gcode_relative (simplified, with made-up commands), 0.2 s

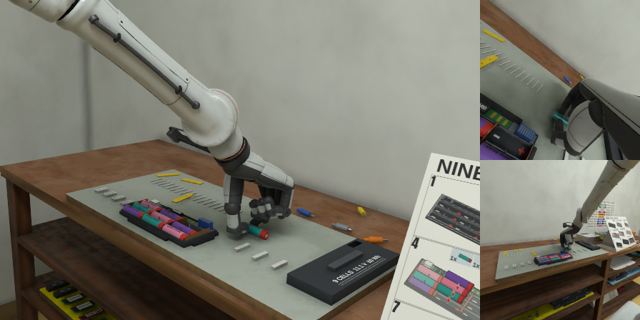R 635 -127 19, 3 -1 -100, 100 -6 3, 2, tips 24 49 154, 26 82 156, 9 62 103, -14 57 92, -30 56 83. Base. Camera -110 -701 437, 74 61 -28, 64 -76 5

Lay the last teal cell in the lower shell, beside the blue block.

G91 G1 X-0.1 Y-0.1 Z3.8 A0.0 B0.0 C0.0 S0.0
M100 (thumb) 0.2 3.3 -1.0
M100 (index) 0.1 -1.8 -0.6
M100 (middle) 0.0 0.1 -2.4
M100 (ring) 0.0 -0.2 -2.1
M100 (little) 0.5 0.5 -2.0
